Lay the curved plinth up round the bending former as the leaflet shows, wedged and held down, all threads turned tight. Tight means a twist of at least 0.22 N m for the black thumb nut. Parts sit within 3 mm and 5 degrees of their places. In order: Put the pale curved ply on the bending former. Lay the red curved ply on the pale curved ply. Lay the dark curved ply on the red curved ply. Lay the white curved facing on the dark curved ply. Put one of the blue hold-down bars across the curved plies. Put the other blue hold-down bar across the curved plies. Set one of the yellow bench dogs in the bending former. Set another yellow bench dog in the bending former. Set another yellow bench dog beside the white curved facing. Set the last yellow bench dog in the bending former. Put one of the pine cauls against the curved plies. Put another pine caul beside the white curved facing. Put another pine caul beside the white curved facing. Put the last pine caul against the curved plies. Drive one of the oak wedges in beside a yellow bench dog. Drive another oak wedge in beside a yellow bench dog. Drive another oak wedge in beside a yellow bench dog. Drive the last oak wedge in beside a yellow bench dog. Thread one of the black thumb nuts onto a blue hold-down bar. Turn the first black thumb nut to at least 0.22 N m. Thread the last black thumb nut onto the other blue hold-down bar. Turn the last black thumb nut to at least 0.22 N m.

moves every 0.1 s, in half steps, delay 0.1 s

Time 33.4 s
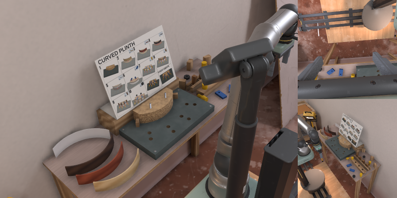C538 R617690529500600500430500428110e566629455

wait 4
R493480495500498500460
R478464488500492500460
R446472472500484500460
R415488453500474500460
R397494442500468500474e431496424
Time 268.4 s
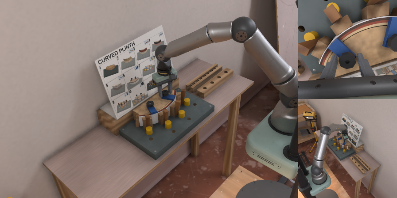C538 R503745569499600500426499433043e581649542

R500500498500390498500
R498500500500390498500
R500500500500390500500
R502500500500390500500
R500500500500390500500
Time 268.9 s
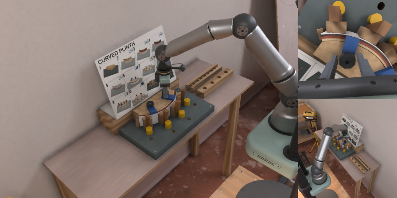C538 R503745569500600500521500402043e583649550

R498500502500390500500
R500500500500390500500e504504521
R500500500500390500500
R500500498500390500500
R500500502500390500500
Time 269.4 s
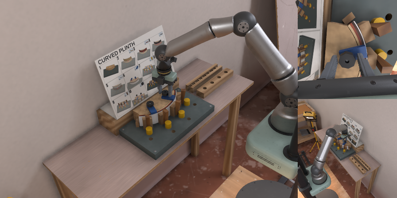C538 R503745569500600500596500470043e585651556

R500500500500390500500
R500500500500388500500
R500500500500390500500
R500502500500416500500
R500500500500460500500
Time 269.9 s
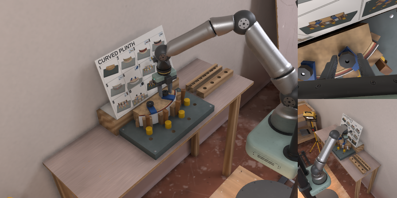C538 R503745569500600500578499563043e586653564

hold
hold
hold
R500500500500500500460
R500500500500500500460
R500500500500500500465
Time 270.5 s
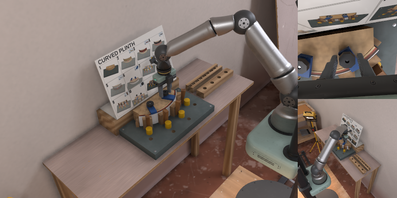C538 R503745569500600500575499567032e586653564

hold
R500500500500526500500
R500502500500572500500
R500502500500602500500
R500502500500610500500
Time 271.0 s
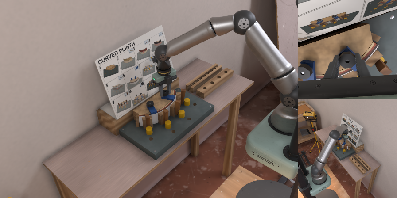C538 R503745569500600500593500536032e586652561

R500502500500612500500
R502502500500612500500
R502502500500610500500
R502502500500610500500
R502502500500612500500
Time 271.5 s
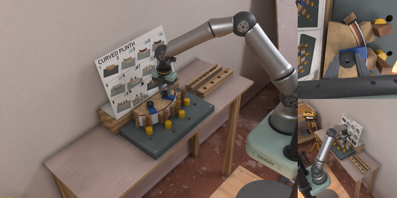C538 R503745569500600500577500436032e584650553

R502502500500612500500
R502502500500612500500
R502502500500612500500
R502502500500612500500
R502502500500612500500
